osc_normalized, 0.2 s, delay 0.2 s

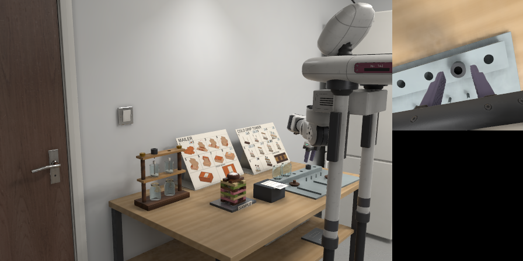R 605 -616 873, 21 -3 -98, -14 -99 0, 46. Base. Camera -399 1370 1419, 69 -70 -17, -71 -70 -1

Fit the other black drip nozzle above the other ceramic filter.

[-0.001, 0.001, -0.098, 0.000, 0.000, 0.000, 0.16, 0.000, 0.000, 0.000]
